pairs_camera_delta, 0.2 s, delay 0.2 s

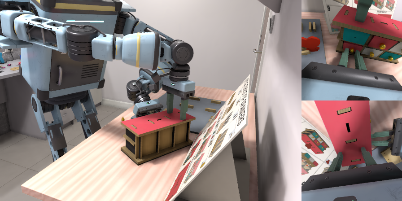R 89 43 817, -3 94 33, -59 -28 76, 57. L 39 100 901, 51 68 -52, -81 18 -57, 20. Base. Camera 426, 3 -94 -33

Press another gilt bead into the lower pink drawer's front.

R: position x=+0 y=+4 z=+1 rotation rx=+0.0 ry=+0.0 rz=+0.1 | L: position x=+4 y=+7 z=-4 rotation rx=+0.0 ry=+0.0 rz=+0.1 | base forward=+0 left=+0 turn_left=+0.0
